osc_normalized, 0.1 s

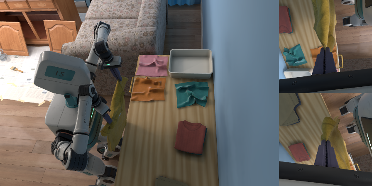R 274 -81 384, 19 0 -98, -81 57 -16, 2. L 273 207 384, 19 0 -98, -98 0 -19, 3. Base. Camera 656 -701 1493, -18 58 -79, 98 14 -11

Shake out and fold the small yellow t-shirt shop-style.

[-0.043, 0.002, -0.067, -0.003, 0.052, -0.005, 1.00, -0.044, 0.003, -0.072, -0.004, 0.050, -0.006, 1.00, 0.000, 0.000, 0.000]
